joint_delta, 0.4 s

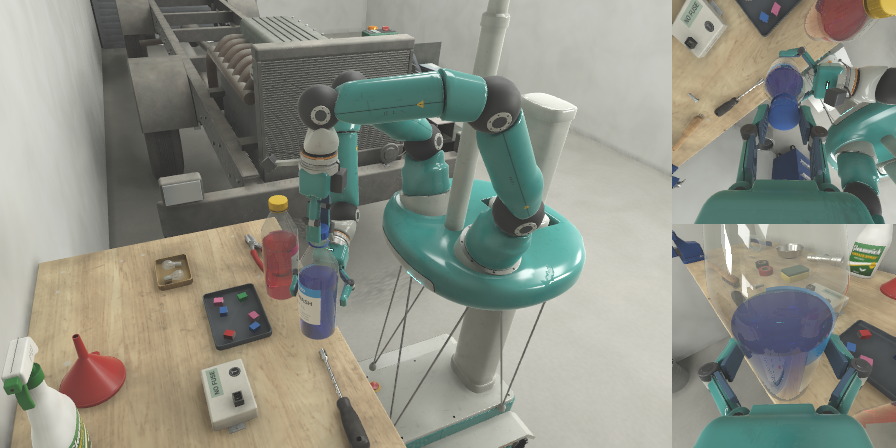R joints -26 56 118 158 51 -11, 525 170 91, 58 76 -30, 79 -61 0, 96. L joints -15 28 75 -19 83 158, 521 164 264, 0 0 -100, -65 -76 0, 38. Torso joints 581. Camera 787 841 759, -34 -76 -56, -92 39 3

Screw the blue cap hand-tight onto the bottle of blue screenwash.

R498503493502496501500 L501500506500494502492
